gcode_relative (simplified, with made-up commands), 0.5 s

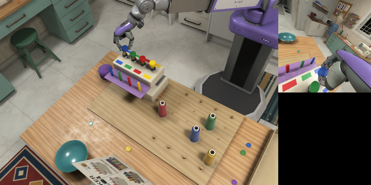R 731 -370 301, 14 10 -99, 62 -78 0, 24, tips 15 27 122, 24 66 123, 6 66 123, -8 28 64, -17 31 56. Base. Camera 1230 266 1037, -37 -45 -81, -65 75 -11

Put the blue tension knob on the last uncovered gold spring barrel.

G91 G1 X-14.1 Y-29.4 Z-21.0 A0.0 B0.0 C0.0 S9.3
M100 (middle) 0.2 1.2 0.8
